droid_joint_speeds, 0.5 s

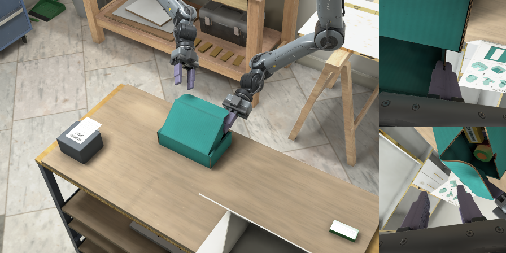R joints 5 48 -88 111 45 -10 -20, 310 -84 219, 77 52 -37, -61 43 -66, 48. L joints -10 13 -66 73 66 0 31, 338 103 119, 95 4 -29, -5 100 -2, 2. Torso joints 756. Base. Camera 1332 778 1380, -53 -45 -72, -59 80 -6

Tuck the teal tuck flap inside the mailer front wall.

[0.27, -0.02, -0.10, 0.15, -0.37, -0.37, -0.48, 0.49, 0.00, 0.00, 0.00, 0.00, 0.00, 0.00, 0.00, 1.00, -0.001, 0.000, 0.000, 0.000]
